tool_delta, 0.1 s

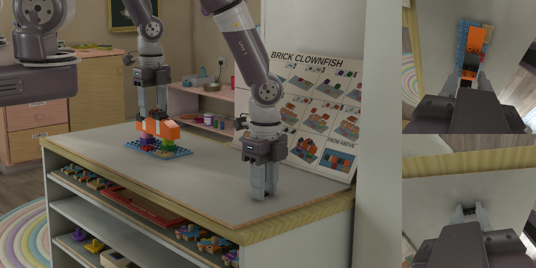R 131 449 1234, 0 100 1, -72 0 -69, 31. L -134 357 1625, 0 100 0, -77 0 -64, 46. Base. Camera 472, 0 25 97, 100 1 0

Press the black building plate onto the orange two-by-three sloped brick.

R484497487500500500490 L494501486500500500501 B500500500
